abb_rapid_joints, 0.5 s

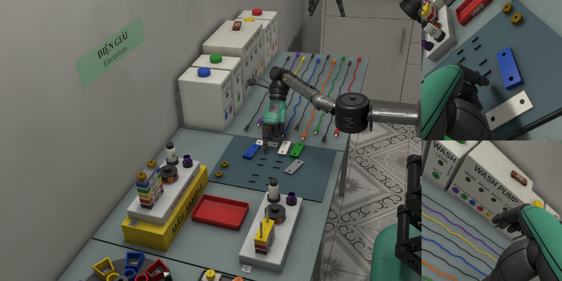R joints 130 62 -75 96 -93 97 -147, 518 -297 339, 0 0 -100, 100 0 0, 96, tips 15 -12 123, 21 106 124, 4 106 125, -13 107 122, -28 104 102. L joints 99 8 -88 52 58 -114 128, 633 128 33, 0 0 -100, 0 -100 0, 71, tips 15 12 123, 15 -104 124, 6 -43 74, -9 -40 65, -22 -39 59. Torso joints 183. Base. Camera 292 1412 929, 34 -76 -56, -93 -35 -8
T_ROB_R: MoveAbsJ [129.9,62.0,-75.4,95.9,-93.4,97.3,-146.8], vmax, fine, tool0;
T_ROB_R: g_MoveTo 96.0;
T_ROB_R: Set_thumb [15.0,-12.0,123.1];
T_ROB_R: Set_index [21.1,105.6,124.2];
T_ROB_R: Set_middle [4.0,106.3,125.3];
T_ROB_R: Set_ring [-12.5,106.7,121.6];
T_ROB_R: Set_little [-28.1,104.4,102.2];
T_ROB_L: MoveAbsJ [98.7,7.6,-87.6,51.7,57.9,-114.4,127.8], vmax, fine, tool0;
T_ROB_L: g_MoveTo 70.8;
T_ROB_L: Set_thumb [14.8,12.2,123.0];
T_ROB_L: Set_index [15.5,-103.9,124.3];
T_ROB_L: Set_middle [6.2,-43.3,73.9];
T_ROB_L: Set_ring [-9.5,-40.4,65.4];
T_ROB_L: Set_little [-21.7,-39.1,59.2];
Set_torso [183.4];
Set_base [0.0,0.0,0.0];

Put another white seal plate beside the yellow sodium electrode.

T_ROB_L: MoveAbsJ [99.1,17.3,-89.1,69.6,54.2,-106.3,114.1], vmax, fine, tool0;
T_ROB_L: g_MoveTo 47.8;
T_ROB_L: Set_thumb [14.8,-3.7,124.5];
T_ROB_L: Set_index [14.8,-87.2,120.6];
T_ROB_L: Set_middle [6.1,-43.4,73.8];
T_ROB_L: Set_ring [-9.5,-40.4,65.5];
T_ROB_L: Set_little [-21.4,-38.9,58.4];
Set_base [-0.1,0.0,0.0];
